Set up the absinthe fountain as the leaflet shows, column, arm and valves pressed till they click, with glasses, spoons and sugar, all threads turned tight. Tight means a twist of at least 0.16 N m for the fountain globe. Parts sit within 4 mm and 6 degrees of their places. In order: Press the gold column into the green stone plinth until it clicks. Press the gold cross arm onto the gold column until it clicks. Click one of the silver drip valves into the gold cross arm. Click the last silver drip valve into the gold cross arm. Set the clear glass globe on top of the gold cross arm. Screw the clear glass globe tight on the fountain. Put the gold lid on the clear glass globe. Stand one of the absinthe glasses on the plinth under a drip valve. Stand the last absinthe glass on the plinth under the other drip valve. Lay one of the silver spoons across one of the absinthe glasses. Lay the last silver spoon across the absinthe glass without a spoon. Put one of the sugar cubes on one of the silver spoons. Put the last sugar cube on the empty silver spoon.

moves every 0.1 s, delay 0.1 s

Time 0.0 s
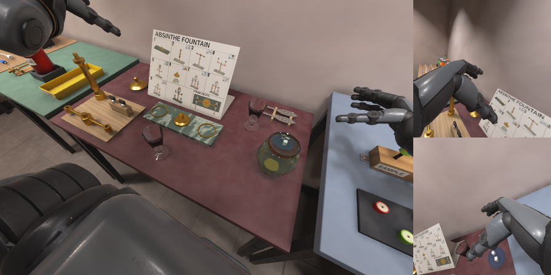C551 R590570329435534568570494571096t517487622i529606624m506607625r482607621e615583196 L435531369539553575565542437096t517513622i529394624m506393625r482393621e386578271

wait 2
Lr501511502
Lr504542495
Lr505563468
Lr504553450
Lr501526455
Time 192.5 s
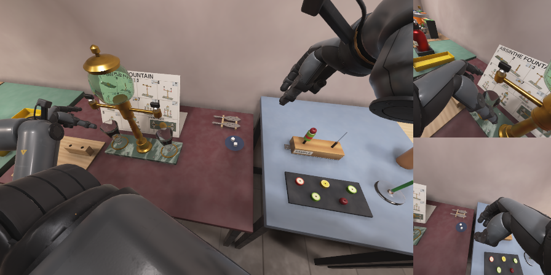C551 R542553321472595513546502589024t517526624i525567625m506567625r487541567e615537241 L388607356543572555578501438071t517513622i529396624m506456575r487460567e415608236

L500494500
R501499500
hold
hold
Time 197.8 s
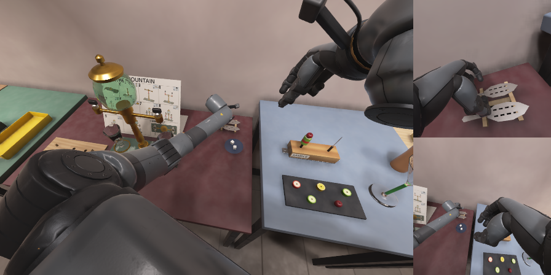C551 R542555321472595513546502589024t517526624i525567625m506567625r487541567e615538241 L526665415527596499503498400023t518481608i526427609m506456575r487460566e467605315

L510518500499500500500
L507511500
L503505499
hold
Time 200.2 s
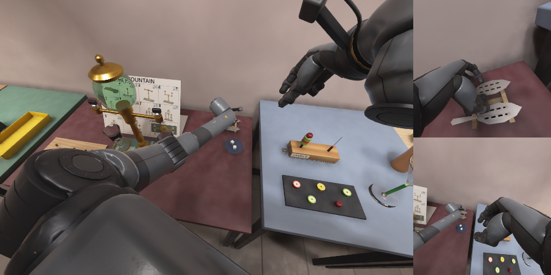C551 R542555321472595513546502589024t517526624i525567625m506567625r487541567e615538241 L530668415527596498503497400015t517476608i526434609m506456566r487459558e472604316

L489493481500495500500m500500502e476517485
L482497468500492499500t500498499
L476497458500489499500i500505498m500500501
R499500499 L472498452500487499500t500497498m500500499r500500499
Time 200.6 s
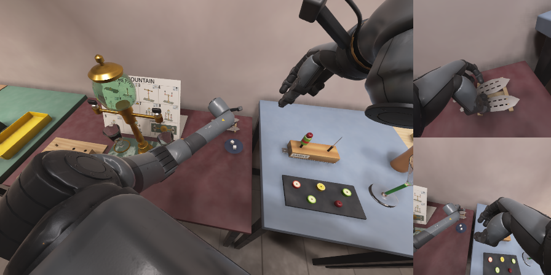C551 R542555321472595513546502589024t517526624i525567625m506567625r487541567e615538241 L525664407527596500510498401015t518476608i526434609m506456567r487458559e462611309

L472498450500487499500t500496498i499506498m500500498
L474501449499488499500m500500497r500499498
L475503450499488499500t500495498i499507497m500499498
L475503450499488500500e481510454
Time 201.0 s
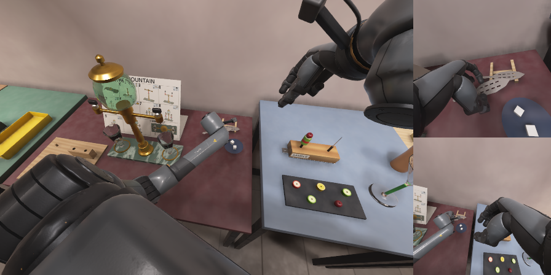C551 R542555321472595513546502589024t517526624i525567625m506567625r487541567e615538241 L513663387528596506529498404014t518476608i526434609m506456565r487458558e451621290

L474504450499488500500r500500499e481506454
L473504451500489500500t501495498m500500499e477502456
L472504451500489499500e471498460
L470504452499489499500e471494460
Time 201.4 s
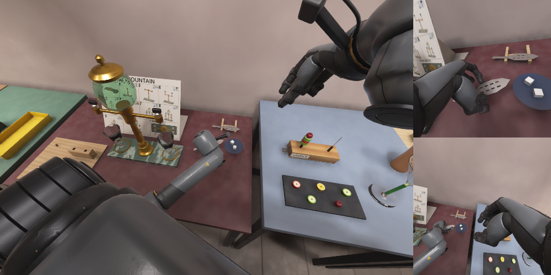C551 R542555321472595513546502589024t517526624i525567625m506567625r487541567e615538241 L501664366527596511545498411015t517476608i526434609m506455564r486457557e442624270

L467504454499490500500e476491456
L464501458500491500500e478487454
L461499461500491500500e478483455
L456496467500492500500e482480454
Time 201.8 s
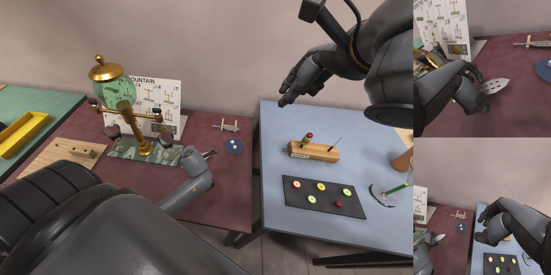C551 R542555321472595513546502589024t517526624i525567625m506567625r487541567e615538241 L487665347526595516559498419015t518476608i526434609m506455563r486457556e430620251

R500500500 L452493474500493499500
L450488481500494499500t501496498i500506497
L449485488500495500500t501498498i500504498m500500501
L448483494500496500500t500499499m500500502r500501502
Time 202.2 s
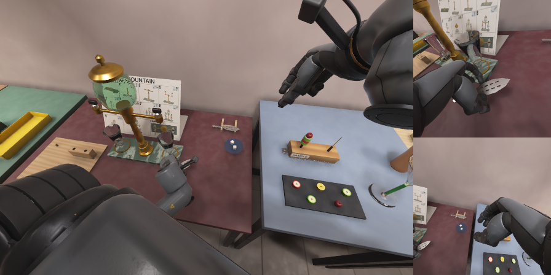C551 R542555321472595513546502589024t517526624i525567625m506567625r487541567e615538241 L467661335525595519567497426015t518476608i526434609m506455563r486457556e422611233

L448482499500497500500t500498499m500501503
L448480503500497500500t500499499r500501503e478477490
L449480506500497500500t500498499m500500502e479478495
L450479510500497500500m500500501e481480498
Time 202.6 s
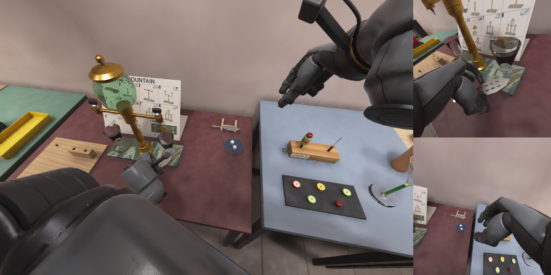C551 R542555321472595513546502589024t517526624i525567625m506567625r487541567e615538241 L444653334524595520571497429014t518476608i526434609m506456566r487458558e412600226

L450479512500497500500e482482501
L450479514500497501500m500500501e482484504
L451479516501497501500e485487506
L452480519501497500500e496501508
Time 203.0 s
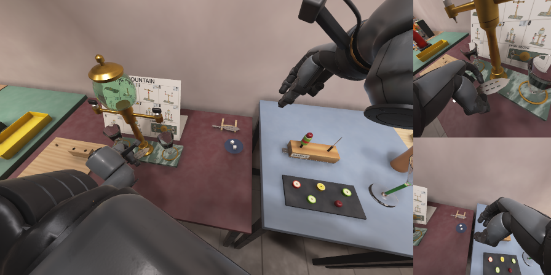C551 R542555321472595513546502589024t517526624i525567625m506567625r487541567e615538241 L422644339524595521573497432015t518476608i526434609m506456567r487458560e404592226

L452481521500497500500e499509512
L453483524500497500500
L455486527500496500500m500500499
L458491532501495500500t501497498i500505498m500500498r500500499
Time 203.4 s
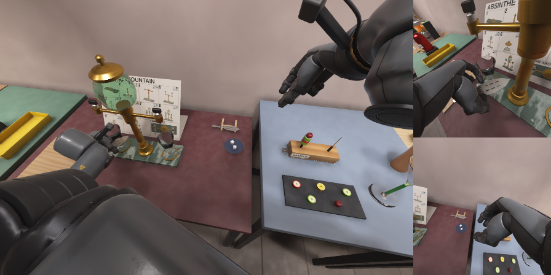C551 R542555321472595513546501589024t517526624i525567625m506567625r487541567e615538241 L402636349524595522576496435015t518476608i526434609m506456568r487458560e401592231

L464495535501495500500t501496498m500500497r500499498e487501534
L476500529t501495498i500506498
L488503520500498501500i499507497r500499498
L496503510500498501500m500499499
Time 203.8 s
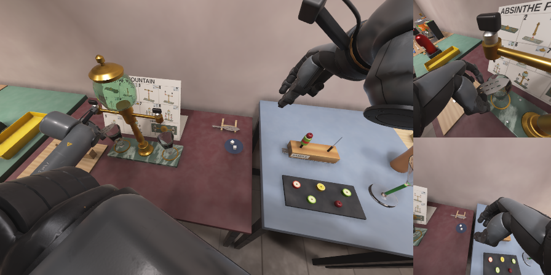C551 R542555321472595513546501589024t517526624i525567625m506567625r487541567e616538241 L387633362523594524580496440015t518476608i526434609m506456565r487458558e396592244

Lt500496498i499506498
Lt500498498i500504498
Lt500499499i500504499m500501501r500501501
L500500500m500501502r500501502
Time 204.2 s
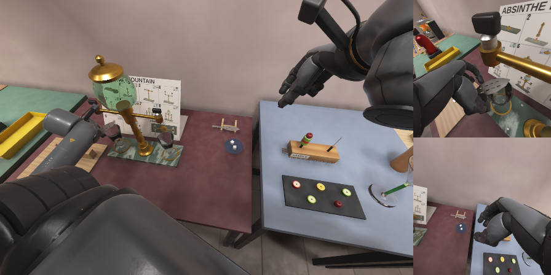C551 R542555321472595513546502589024t517526624i525567625m506567625r487541567e615538241 L386634365522594525581496441015t518476608i526434609m506455564r486457557e395593247

Lm500501503
Lr500500502
L501502501500502500500
L502503502500504499500
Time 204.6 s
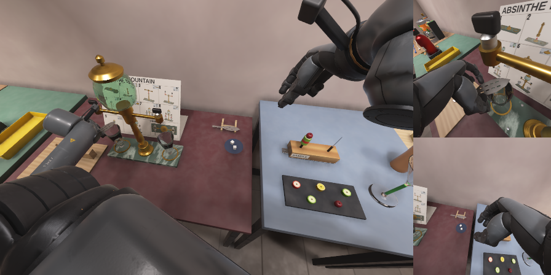C551 R542555321472595513546502589024t517526624i525567625m506567625r487541567e615538241 L386634365522594525581497441014t518476608i526434610m506456567r487458559e396593247

L503504503500505499500
L502504503500505499500
L502504503500503500500
L502504502
